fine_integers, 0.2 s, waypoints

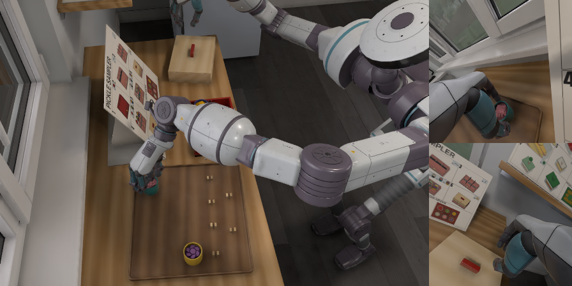R 541 -670 169, 6 -3 -100, 88 -48 7, 27, tips 22 34 153, 30 82 155, 6 82 154. L 904 -94 56, 0 0 -100, -88 -48 0, 36, tips 21 -19 153, 21 -97 155, 9 -54 93. Base. Camera 1027 670 1102, -27 -59 -76, -91 41 0
54125,-66971,16936,26535,15749,548,2746,2166,3412,15267,2966,8193,15456,580,8201,15411,90408,-9392,5567,-27018,15981,-5,3613,2136,-1898,15320,2129,-9670,15469,875,-5432,9294,0,0,0

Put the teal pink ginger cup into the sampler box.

54101,-66975,16886,26536,15754,545,2791,2180,3391,15270,2964,8216,15462,581,8303,15434,90397,-9379,5528,-27015,15983,-5,2653,2138,-2617,15318,2174,-9231,15468,849,-5432,9243,-14,4,-1
